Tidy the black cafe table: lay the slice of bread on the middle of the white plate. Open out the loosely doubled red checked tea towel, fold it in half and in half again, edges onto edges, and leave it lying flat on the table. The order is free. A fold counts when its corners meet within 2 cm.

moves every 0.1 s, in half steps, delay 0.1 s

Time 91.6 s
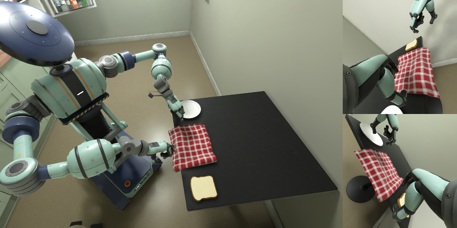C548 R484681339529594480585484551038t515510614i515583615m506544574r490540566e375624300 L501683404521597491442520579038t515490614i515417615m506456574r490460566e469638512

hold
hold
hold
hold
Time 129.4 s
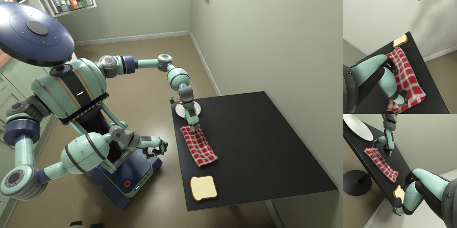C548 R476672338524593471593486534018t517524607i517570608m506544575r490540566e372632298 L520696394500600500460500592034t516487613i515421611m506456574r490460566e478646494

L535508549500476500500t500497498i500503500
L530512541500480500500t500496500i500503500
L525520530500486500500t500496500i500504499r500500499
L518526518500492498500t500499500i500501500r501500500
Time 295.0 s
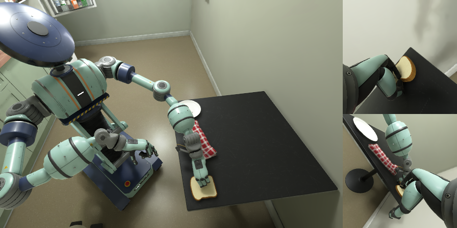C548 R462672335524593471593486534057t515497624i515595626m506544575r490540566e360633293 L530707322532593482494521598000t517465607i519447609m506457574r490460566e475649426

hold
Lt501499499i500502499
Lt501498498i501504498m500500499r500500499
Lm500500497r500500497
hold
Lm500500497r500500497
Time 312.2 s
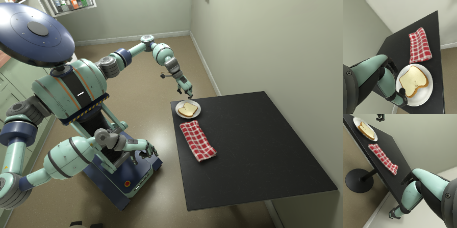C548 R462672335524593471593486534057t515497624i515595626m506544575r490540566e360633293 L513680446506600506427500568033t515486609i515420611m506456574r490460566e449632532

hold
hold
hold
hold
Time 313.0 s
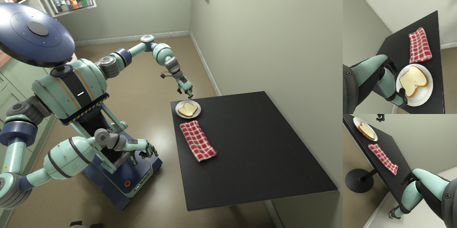C548 R462672335524593471593486534057t515497624i515595626m506544575r490540566e360633293 L513680446506600506427500568033t515486609i515420611m506456574r490460566e450632532

done
